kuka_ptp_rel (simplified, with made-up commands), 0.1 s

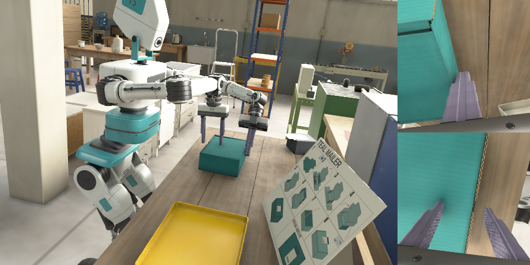R joints 101 14 -94 97 -84 87 -6, 426 -2 84, 7 0 -100, -100 1 -7, 70. L joints 88 19 -91 60 -62 66 -56, 588 -8 61, 0 -58 -82, 100 0 -1, 0. Torso joints 250. Base. Camera 699 -1353 579, -23 92 -32, 96 27 9

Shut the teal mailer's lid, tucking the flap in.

R: PTP_REL {A1 0.20, A2 -0.02, A3 0.17, A4 0.15, A5 0.19, A6 0.17, A7 0.18}
R: GRIP(69.6)
L: PTP_REL {A1 0.13, A2 0.17, A3 0.04, A4 0.16, A5 0.03, A6 0.11, A7 0.05}
L: GRIP(0.1)
